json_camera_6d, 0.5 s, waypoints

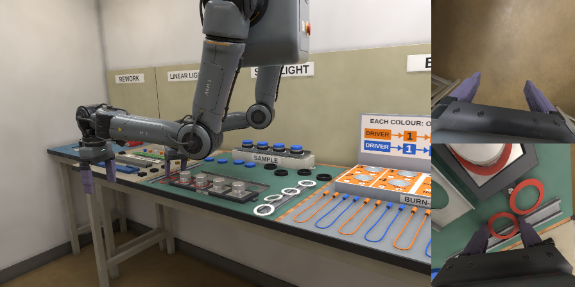R -180 130 1499, -11 93 35, -89 7 -46, 63. L -352 124 1038, 6 98 21, -35 22 -91, 94. Base. Camera 450, -6 -98 -21
{"right": {"position": [-0.180, 0.130, 1.499], "rotation": [0.449, 0.363, -0.817, -0.887, 0.067, -0.458], "gripper": 0.063}, "left": {"position": [-0.352, 0.124, 1.038], "rotation": [0.935, 0.018, -0.355, -0.350, 0.219, -0.911], "gripper": 0.094}, "base": [0.000, 0.000, 0.000]}

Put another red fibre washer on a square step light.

{"right": {"position": [-0.161, 0.085, 1.465], "rotation": [0.448, 0.363, -0.817, -0.887, 0.066, -0.457], "gripper": 0.060}, "left": {"position": [-0.352, 0.124, 1.037], "rotation": [0.935, 0.018, -0.355, -0.350, 0.219, -0.911], "gripper": 0.094}, "base": [0.000, 0.000, 0.000]}
